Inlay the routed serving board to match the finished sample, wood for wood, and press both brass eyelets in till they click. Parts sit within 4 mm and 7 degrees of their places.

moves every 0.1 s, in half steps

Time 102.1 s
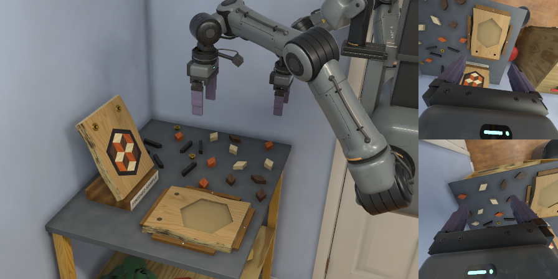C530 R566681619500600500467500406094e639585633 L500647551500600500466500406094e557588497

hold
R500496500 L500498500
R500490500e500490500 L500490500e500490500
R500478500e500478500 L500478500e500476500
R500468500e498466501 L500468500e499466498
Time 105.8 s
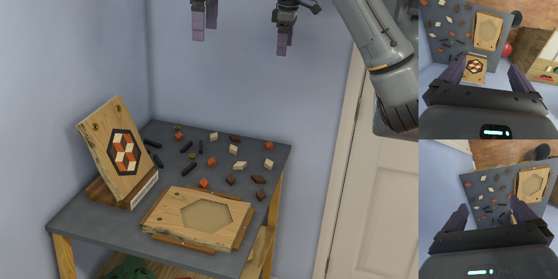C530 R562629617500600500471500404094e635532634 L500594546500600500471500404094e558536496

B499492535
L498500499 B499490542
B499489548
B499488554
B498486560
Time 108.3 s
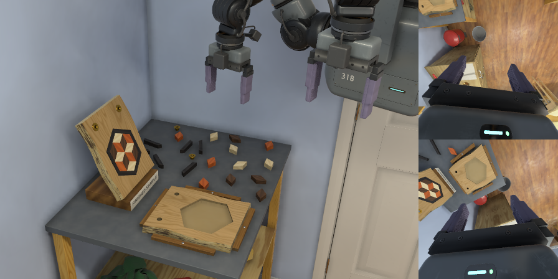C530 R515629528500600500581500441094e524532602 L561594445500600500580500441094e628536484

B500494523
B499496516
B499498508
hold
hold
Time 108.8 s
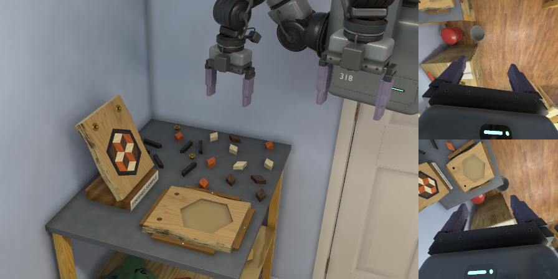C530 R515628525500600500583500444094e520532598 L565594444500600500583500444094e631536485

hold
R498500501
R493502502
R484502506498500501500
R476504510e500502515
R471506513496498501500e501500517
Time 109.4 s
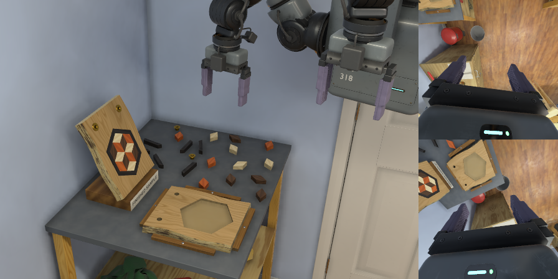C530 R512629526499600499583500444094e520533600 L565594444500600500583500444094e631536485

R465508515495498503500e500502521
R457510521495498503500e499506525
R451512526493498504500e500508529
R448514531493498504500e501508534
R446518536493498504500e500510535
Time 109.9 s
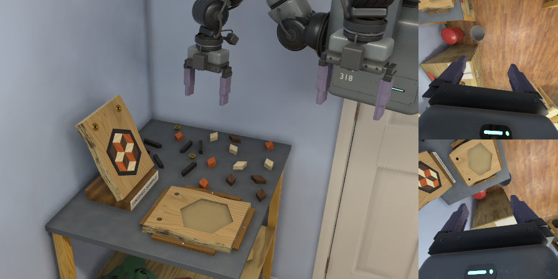C530 R500632532497600493584499446094e520535608 L565594444500600500583500444094e631536485

R442522542492498506500e500512537
R440524549494498507500e499512539
R440530556494498507500e499516541
R441534560494496507500e500520544
R446540566494496507500e499522546
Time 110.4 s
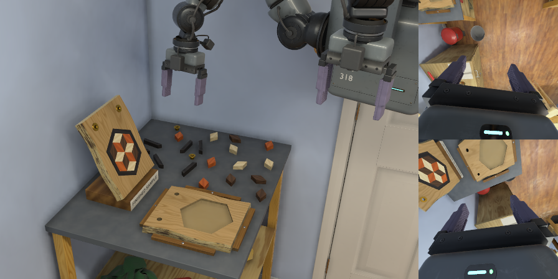C530 R484640546493599486586499448094e519539619 L565594444500600500583500444094e631536485

R449546571494496507500e501524548
R456552575496496507500
R463556579498494508500
R471562579498494506500
R479570581498494506500e499536548
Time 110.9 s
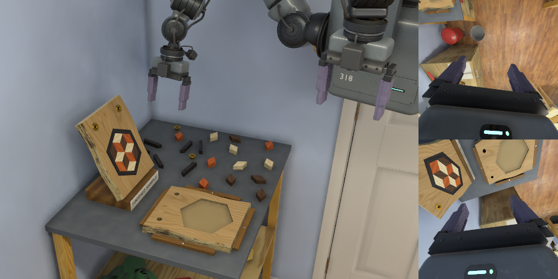C530 R472655567488598481588502453094e519547632 L565594444500600500583500444094e631536486

R489574580500492506500e499540548
R500578579503492505500e500540544
R509580577503492503500e499542539
R518582574504490501500e500542537
R526582570506488502500e499542533
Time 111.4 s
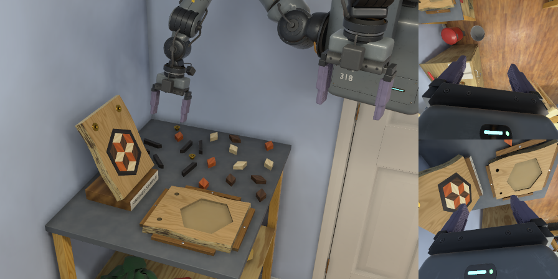C530 R473676588487597482592505461094e519558644 L565594444500600500583500444094e631536485

R535584566506488502500e499542531
R543580562506488500500e499542527
R548578557509486498500e499542525
R552574552509486498500e498542520
R555568547509486496500e497538518
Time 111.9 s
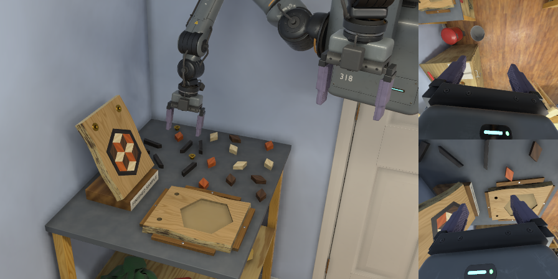C530 R484699605489598486596507473094e519570651 L565594444500600500583500444094e631536486

R558564544509484496500e498536516
R557560539509484496500e496534513
R558552537507486496500e499532512
R553546532507486496500e501528513
R552540529508486494500e498526508
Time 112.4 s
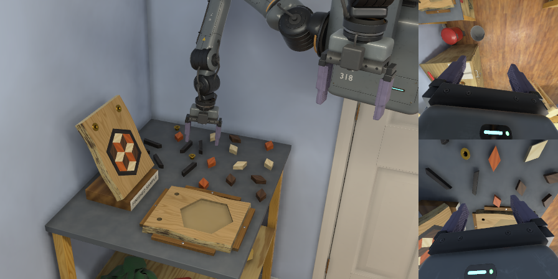C530 R500714615494600493599505488094e518579655 L565594444500600500583500444094e631536485

R549534526507486496500e498522506
R543530523507488496500e495520503
R538524519505488495500e497518503
R530518517505490497500e501516504
R525516513503492497500e498510501
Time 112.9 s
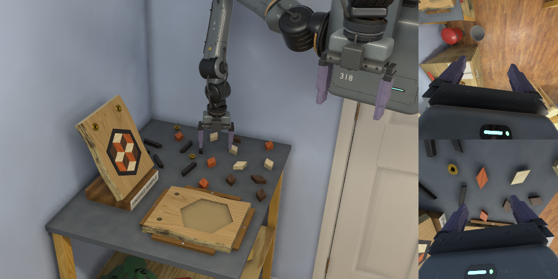C530 R511722622499600499600501500094e517584656 L565594444500600500583500444094e631535485

R521512508503494497500e498506501
R513506506
R505502504
R501500502
hold
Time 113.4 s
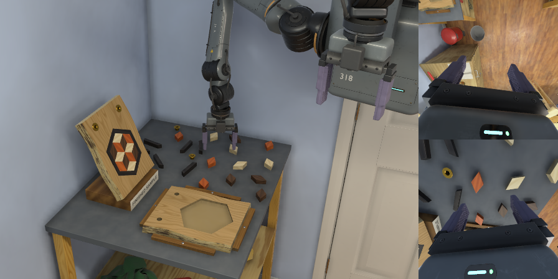C530 R514724623500600500600500503094e517586656 L565594444500600500583500444094e631536485

hold
R494504513500500500460
R485510531500500500460
R472516561500500500460
R459522584
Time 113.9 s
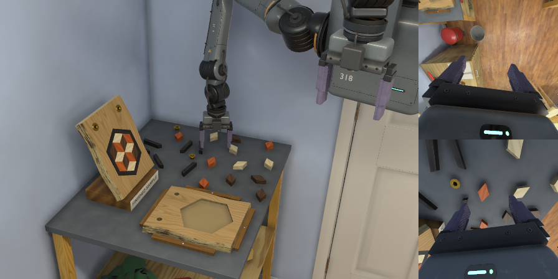C530 R510727633500600500600500503080e517585656 L565594444500600500583500444094e631536485

R452526601500500500460e501508502
R452528603500498500460e496518501
R458526590500498500469e490520497
R463522572499500502500
R476518549
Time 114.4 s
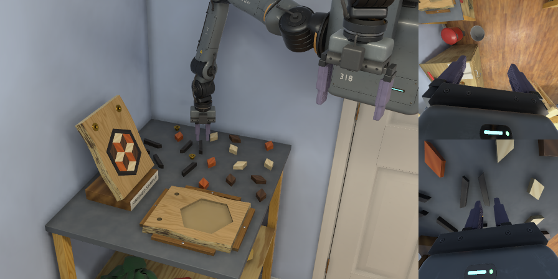C530 R498734657500600500600500503027e515589655 L565594444500600500583500444094e631536486

R487514530
R495508511
hold
R500500500
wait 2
R500514500e483508487
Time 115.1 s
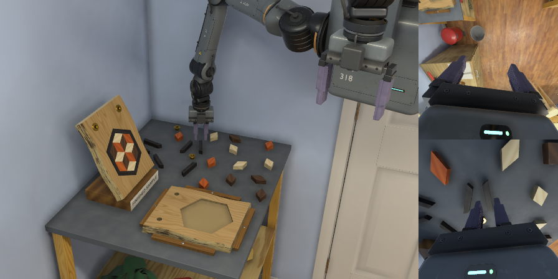C530 R497735659500600500600500503027e514591655 L565594444500600500583500444094e631536486

R500528500e466522474
R499534498e461528468
R501534498e465530469
R500528500e472526473
R500520500500502500473e482520482
